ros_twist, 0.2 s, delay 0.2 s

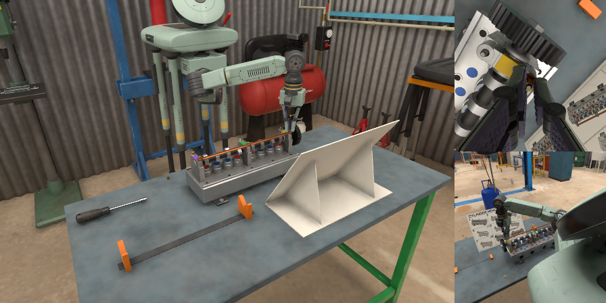R 744 74 184, 0 0 -100, 81 58 1, 6. Base. Camera 1553 -668 652, -77 44 -47, 51 86 -3

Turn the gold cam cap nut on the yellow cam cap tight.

twist: {linear: {x: 0.000, y: 0.000, z: 0.000}, angular: {x: 0.00, y: 0.00, z: 0.00}}
gripper: {position: 0.021}
cmd_vel: {linear: {x: 0.000, y: 0.000}, angular: {z: 0.00}}
